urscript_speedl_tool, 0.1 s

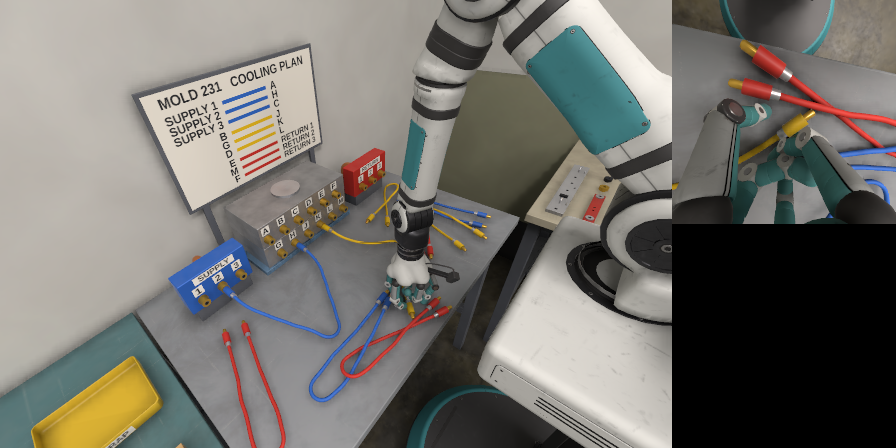R 123 661 483, 0 99 -13, -100 -1 -7, 33, tips 0 -38 148, -14 4 119, 10 13 145, -10 17 147, 20 7 91. Base. Camera 678, -6 63 77, 100 9 0

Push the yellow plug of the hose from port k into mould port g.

speedl(in_tool([0.000, 0.000, 0.000, 0.00, 0.00, 0.00]), a=5)
rq_move(225)
set_thumb([0.000, 0.011, 0.007])
set_index([0.000, 0.000, 0.000])
set_middle([-0.023, -0.016, -0.001])
set_ring([0.001, 0.010, 0.001])
set_little([0.000, 0.000, 0.000])
set_base([0.000, 0.000, 0.00])
